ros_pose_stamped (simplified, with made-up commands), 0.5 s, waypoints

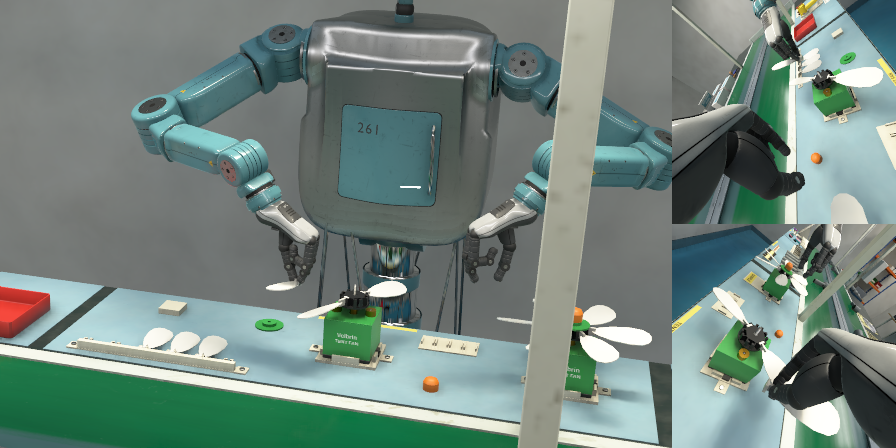R 419 -100 162, -7 -1 -100, 23 97 -2, 0, tips 15 40 124, 16 55 126, 6 45 65. L 407 231 204, 1 0 -100, -47 88 0, 16, tips 15 -25 124, 16 -68 125, 7 -44 74. Base. Camera 2046 339 810, -93 -21 -31, -24 97 5
right_pose: {position: {x: 0.4192, y: -0.1005, z: 0.1619}, orientation: {x: -0.118, y: -0.992, z: 0.007, w: 0.032}}
right_gripper: {position: 0.0000}
right_thumb: {thumb_x: 0.0153, thumb_y: 0.0401, thumb_z: 0.1245}
right_index: {index_x: 0.0164, index_y: 0.0546, index_z: 0.1257}
right_middle: {middle_x: 0.0064, middle_y: 0.0447, middle_z: 0.0647}
left_pose: {position: {x: 0.4068, y: 0.2315, z: 0.2036}, orientation: {x: -0.242, y: 0.970, z: 0.000, w: 0.004}}
left_gripper: {position: 0.0156}
left_thumb: {thumb_x: 0.0153, thumb_y: -0.0253, thumb_z: 0.1241}
left_index: {index_x: 0.0155, index_y: -0.0679, index_z: 0.1255}
left_middle: {middle_x: 0.0067, middle_y: -0.0439, middle_z: 0.0741}
base: {forward: 0.0000, left: 0.0000, turn_left: 0.000}

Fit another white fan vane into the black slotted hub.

right_pose: {position: {x: 0.3982, y: 0.0007, z: 0.1749}, orientation: {x: 0.178, y: -0.984, z: 0.008, w: -0.009}}
right_thumb: {thumb_x: 0.0163, thumb_y: 0.0464, thumb_z: 0.1224}
right_index: {index_x: 0.0175, index_y: 0.0475, index_z: 0.1234}
right_middle: {middle_x: 0.0064, middle_y: 0.0446, middle_z: 0.0652}
left_pose: {position: {x: 0.4069, y: 0.2315, z: 0.2035}, orientation: {x: -0.242, y: 0.970, z: -0.001, w: 0.004}}
left_gripper: {position: 0.0150}
left_thumb: {thumb_x: 0.0152, thumb_y: -0.0254, thumb_z: 0.1240}
left_index: {index_x: 0.0155, index_y: -0.0677, index_z: 0.1255}
left_middle: {middle_x: 0.0066, middle_y: -0.0440, middle_z: 0.0742}
